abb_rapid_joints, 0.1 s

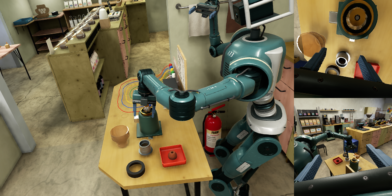R joints 51 44 23 117 -53 90 -16, 306 -244 521, 19 98 -7, 96 -18 21, 110. L joints 95 53 -94 102 -96 85 -24, 498 263 166, 16 5 -99, -95 -28 -17, 78. Torso joints 404. Base. Camera 87 1086 798, 36 -78 -51, -93 -35 -12
T_ROB_R: MoveAbsJ [50.9,44.3,23.2,116.8,-52.7,89.6,-15.6], vmax, fine, tool0;
T_ROB_R: g_MoveTo 110.0;
T_ROB_L: MoveAbsJ [95.1,53.1,-94.4,101.9,-95.8,85.1,-24.4], vmax, fine, tool0;
T_ROB_L: g_MoveTo 78.1;
Set_torso [403.7];
Set_base [0.0,0.0,0.0];

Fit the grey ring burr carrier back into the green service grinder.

T_ROB_L: MoveAbsJ [92.1,57.5,-94.1,105.5,-101.0,81.8,0.2], vmax, fine, tool0;
Set_base [-0.2,-0.1,0.0];
